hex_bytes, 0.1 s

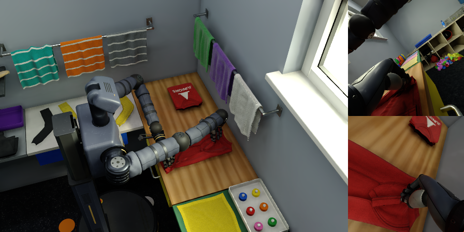R 220 1560 1296, 8 93 -35, -21 36 91, 0, tips 17 40 125, 22 52 126, 6 49 126, -13 47 122, -28 49 109. L -52 1565 1117, 24 75 -62, -28 66 70, 0, tips 13 -50 123, 22 -49 125, 3 -53 127, -12 -47 122, -28 -49 110. Base. Camera 2397, 0 73 69, 100 1 0

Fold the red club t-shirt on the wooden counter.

80280F7FF800800800FF4800800800800800800800800800800800800800800800800807801800800800FFF800800800800800800800800800800800800800800800800800800
